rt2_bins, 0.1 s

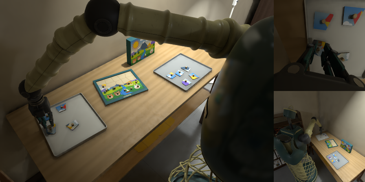R 901 -2 58, -1 0 -100, -80 -60 1, 23. Base. Camera 307 462 859, 19 -69 -69, -96 -27 0

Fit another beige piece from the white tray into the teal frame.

0 128 128 128 128 128 128 204 128 128 128
